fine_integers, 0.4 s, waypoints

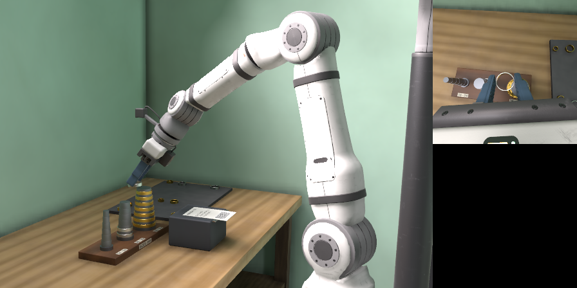R 587 -125 154, 57 10 -82, 17 -98 0, 34. Base. Camera -77 1003 465, 36 -92 -17, -93 -37 2
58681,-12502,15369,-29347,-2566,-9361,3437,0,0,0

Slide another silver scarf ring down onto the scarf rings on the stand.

57962,-6727,15081,-29146,-3291,-9167,2654,62,1,-1
